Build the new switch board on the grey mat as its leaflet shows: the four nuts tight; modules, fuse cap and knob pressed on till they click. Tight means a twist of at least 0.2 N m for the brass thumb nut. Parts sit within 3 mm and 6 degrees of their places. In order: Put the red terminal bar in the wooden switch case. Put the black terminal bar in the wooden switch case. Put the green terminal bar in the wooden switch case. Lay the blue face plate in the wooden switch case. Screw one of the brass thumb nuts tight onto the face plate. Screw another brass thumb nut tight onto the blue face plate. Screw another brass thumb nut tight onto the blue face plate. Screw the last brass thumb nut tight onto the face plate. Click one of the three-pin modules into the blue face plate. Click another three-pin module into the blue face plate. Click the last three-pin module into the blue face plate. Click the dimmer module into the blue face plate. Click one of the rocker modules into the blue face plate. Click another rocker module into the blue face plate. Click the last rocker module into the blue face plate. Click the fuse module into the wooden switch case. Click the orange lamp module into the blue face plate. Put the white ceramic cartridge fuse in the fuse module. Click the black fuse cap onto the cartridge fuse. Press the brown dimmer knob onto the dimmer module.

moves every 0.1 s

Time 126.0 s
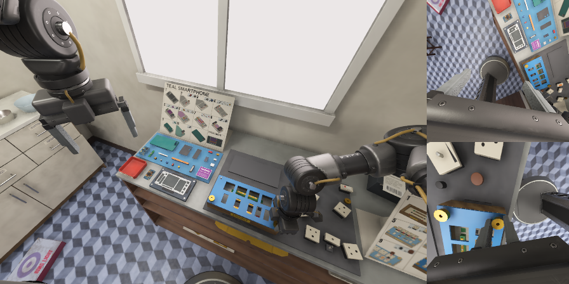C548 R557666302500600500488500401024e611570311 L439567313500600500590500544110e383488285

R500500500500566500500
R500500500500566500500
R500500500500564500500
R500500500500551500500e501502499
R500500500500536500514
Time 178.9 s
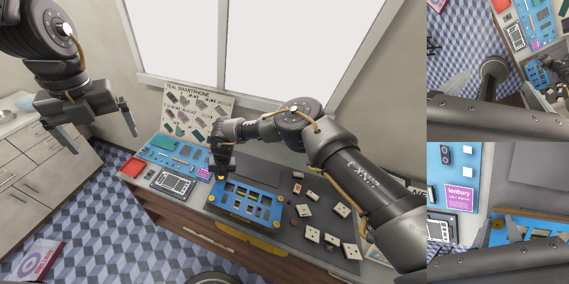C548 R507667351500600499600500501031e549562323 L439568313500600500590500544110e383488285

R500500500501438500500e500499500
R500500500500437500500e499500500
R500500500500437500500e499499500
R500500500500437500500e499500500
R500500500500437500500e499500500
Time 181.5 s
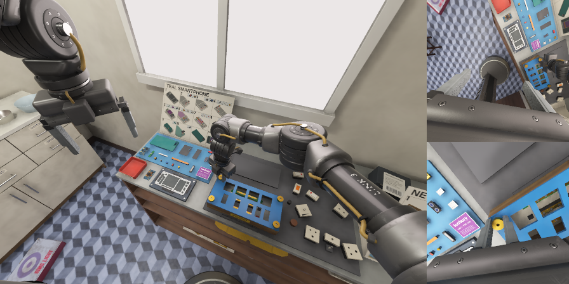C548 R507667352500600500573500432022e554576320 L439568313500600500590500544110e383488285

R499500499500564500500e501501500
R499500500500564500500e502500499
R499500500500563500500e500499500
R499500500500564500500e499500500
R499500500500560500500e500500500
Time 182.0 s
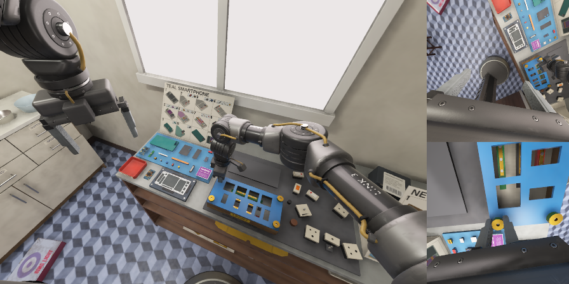C548 R507667352500600500464500407022e554576321 L439567313500600500590500544110e383488285

R499500500500545500500
R499500500500526500500
R499500500500516500500
R499500500500514500500e499498500
R499500500500510500500
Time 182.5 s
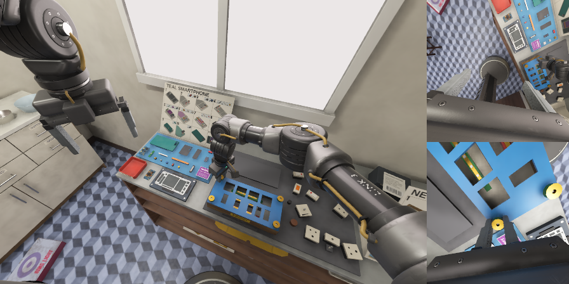C548 R507667351500600500430500429023e554577320 L439568313500600500590500544110e383488285

hold
hold
R499500500500501500515
R499500500500501500511
hold
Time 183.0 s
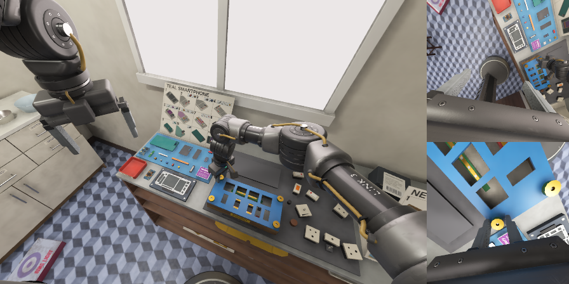C548 R507667352500600500428500430037e554577320 L439568313500600500590500544110e383488285

R500500500
hold
hold
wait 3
R501492500e503490503
R503484498500499500528e509482505
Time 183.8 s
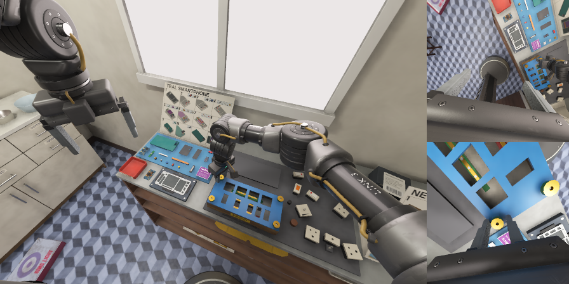C548 R507665351500600500428500431034e554576321 L439568313500600500590500544110e383488285

R513478493500498500500e523475507
R525479484500497500500e537473507
R541487473500495500500e553478504
R553496464500494500500e565488498
R562503459499493500500e569497492
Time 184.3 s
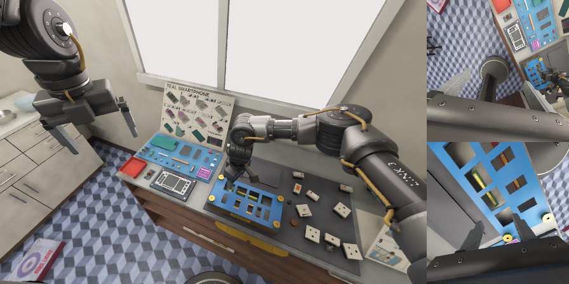C548 R525659340500600501433501426062e574565323 L439568313500600500590500544110e383488285

R564504459499493500500e570500486
R565504458499492500500e569500481
R564503457499492500500e567500476
R564503457499492500500e565500471
R564503457499492500500e564499466
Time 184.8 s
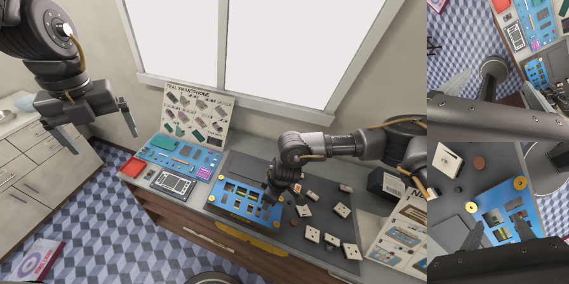C548 R556660320500600500444500417062e607565314 L439568313500600500590500544110e383488285

R564504457500492500500e563498460
R563503458500493500500
R561504459499493500500
R557504462499493500500
R544507470500495499500
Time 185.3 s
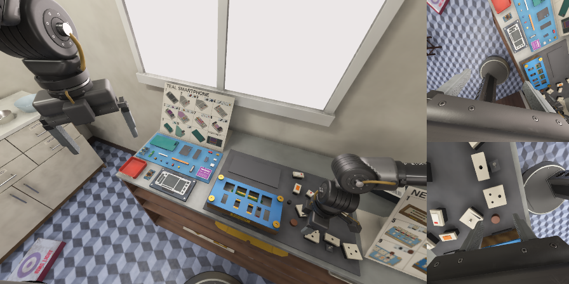C548 R586662301499600500454500411062e636564291 L439568313500600500590500544110e383488285

R530510479500497499500
R516515489
R506517497500499500500
R501512500
R500505500
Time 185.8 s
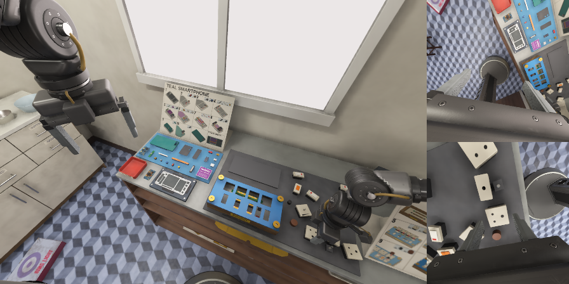C548 R592668297500600500456500410062e643568282 L439568313500600500590500544110e383488285

hold
hold
hold
R500506500
R501512500
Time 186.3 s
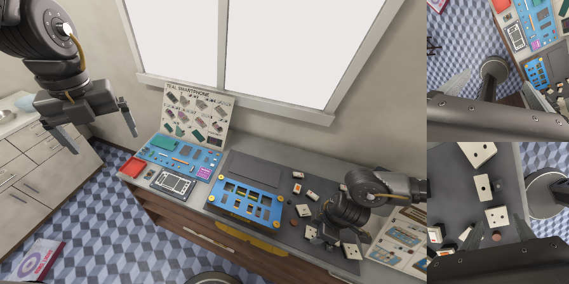C548 R592670297500600500456500410062e643568282 L439568313500600500590500544110e383488285

R501515500
R501513500
R500508499
hold
hold
R499500500500500500476
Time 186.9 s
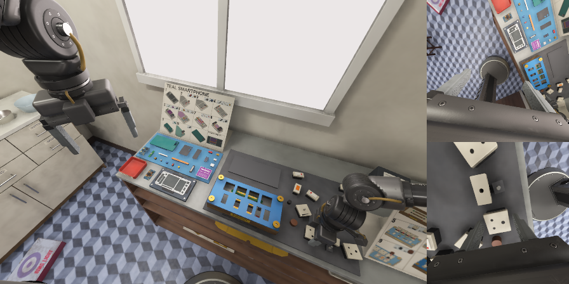C548 R592674297500600500456500410062e642571282 L439568313500600500590500544110e383488285

hold
R500500500
hold
hold
hold
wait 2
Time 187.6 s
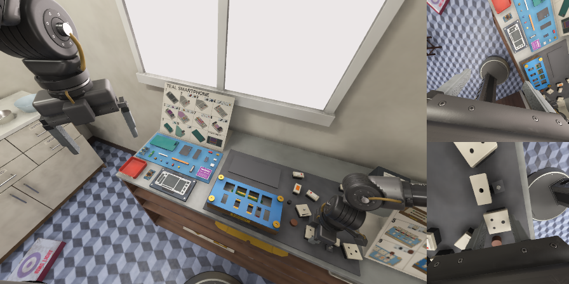C548 R592674297500600500456500410046e642571282 L439568313500600500590500544110e383488285

R500492500
R499483501
R496469503500495500500
R490461506500489500500
R481465511500477500500
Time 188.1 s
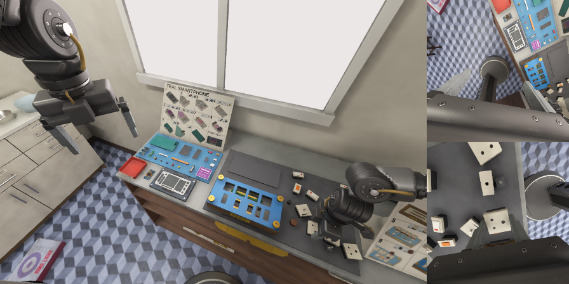C548 R590662298499600501465501406046e643566283 L439568313500600500590500544110e383488285

R472477517499466499500
R462490523499454499500e466495543
R456497527500448500500e459497545
R453500528500443500500
R453499528500443500500
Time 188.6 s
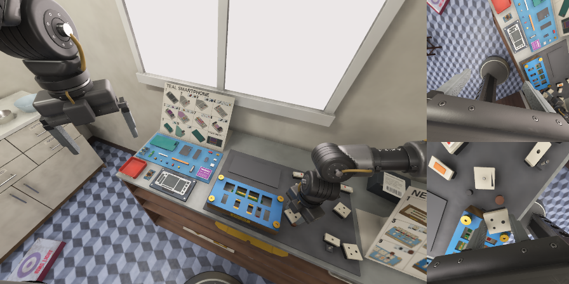C548 R570658310500600500546500411046e627563301 L439568313500600500590500544110e383488285

R453499528500442500500
R453499527500443500500
R453500528501442501500e452495528
R453500528501442501500
R454500528500442500500
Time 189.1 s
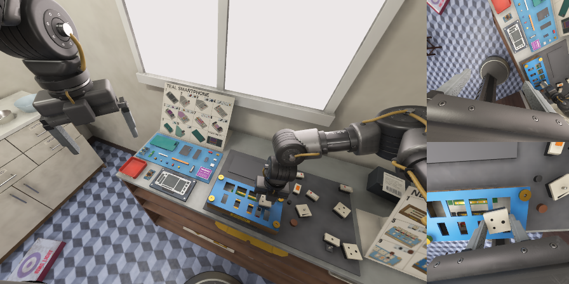C548 R547658323500600500599500489046e603561316 L439568313500600500590500544110e383488285

R453499528500443500500
R453499528500442500500
R453499528501443501500e447489514
R456499526501446501500
R462499523501452500500
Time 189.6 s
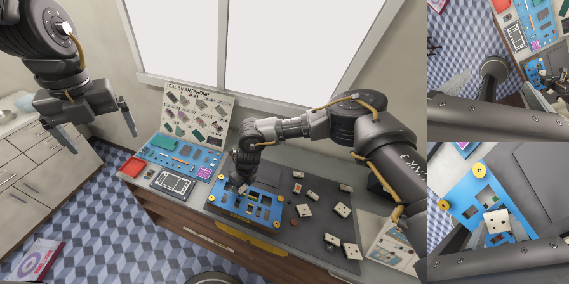C548 R525658336500600500567500574046e577557324 L439567313500600500590500544110e384488285

R470500518500461500500
R478502513500472500500
R488506508500484501500
R495509504
R499508500500498500500
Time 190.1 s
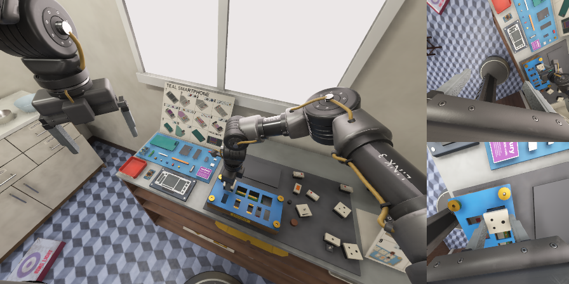C548 R517660341500600500538500593046e565557325 L439567313500600500590500544110e384488285

hold
hold
hold
R500502500
R501506500
R501511500
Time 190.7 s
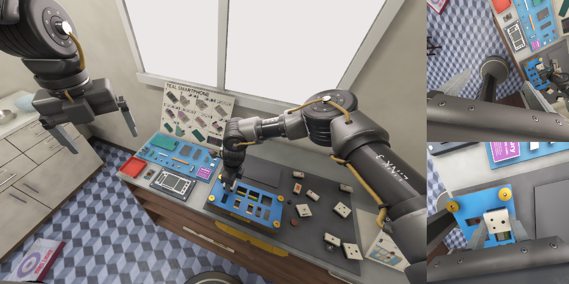C548 R516662341500600500538500593046e564558325 L439567313500600500590500544110e383488285

R500513500
R499512500
R500509500
R500506500
R500505500
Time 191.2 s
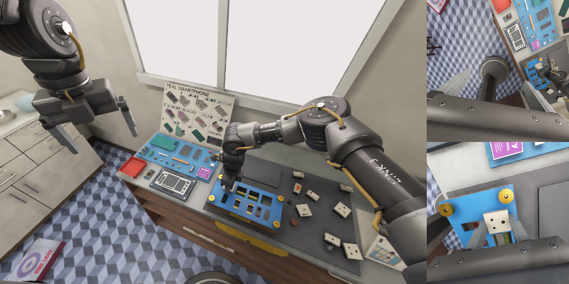C548 R516666341500600500538500593046e563562324 L439567313500600500590500544110e384488285

R500505500
hold
hold
R500507500
R500509500
hold
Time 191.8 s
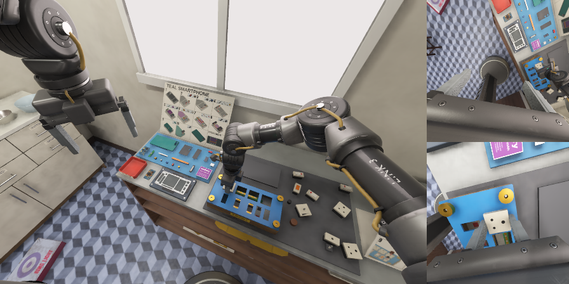C547 R516667342500600500537500593046e563562325 L439567313500600500590500544110e383488286

hold
hold
hold
hold
R500505500
R500501500
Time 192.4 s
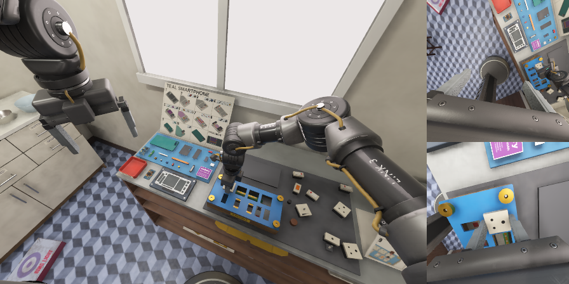C548 R516666342500600500537500593046e563562325 L439567313500600500590500544110e383488285

R500500500
hold
hold
hold
R500500499500500500514
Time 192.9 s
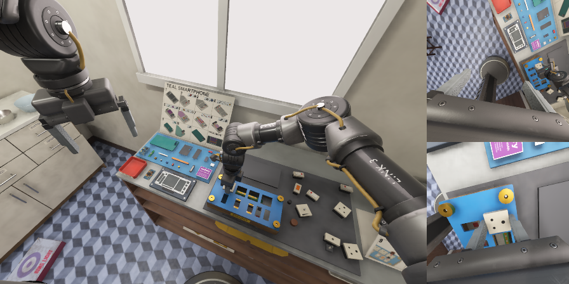C548 R516666341500600500538500593046e563562324 L439567313500600500590500544110e383488285

R500500500500500500510
hold
hold
hold
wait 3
R501493500
